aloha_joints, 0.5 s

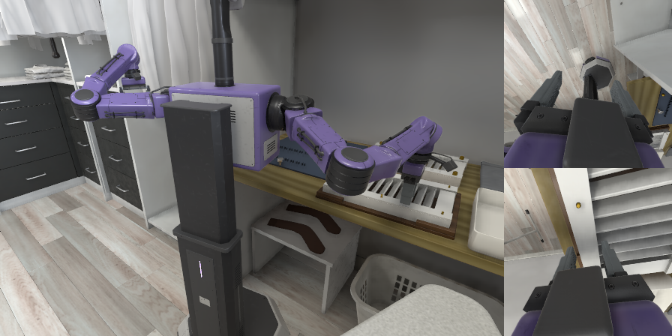R joints 106 144 78 122 -63 -117 -62, 164 -588 80, 0 0 -100, 98 -18 0, 50. L joints 89 141 121 125 -6 -153 103, 147 535 290, 0 0 -100, 77 -64 0, 94. Torso joints 806. Base. Camera -744 -513 528, 81 43 -40, 46 -89 -2
[1.557, 2.468, 2.120, 2.183, -0.105, -2.671, 1.798, 1.00, 1.856, 2.513, 1.365, 2.126, -1.098, -2.041, -1.082, 0.54, 0.806, 0.000, 0.000, 0.000]

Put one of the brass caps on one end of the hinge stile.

[1.561, 2.468, 2.116, 2.186, -0.108, -2.670, 1.799, 1.00, 1.747, 2.237, 1.385, 2.229, -1.051, -1.950, -0.479, 0.30, 0.808, 0.000, 0.000, 0.000]
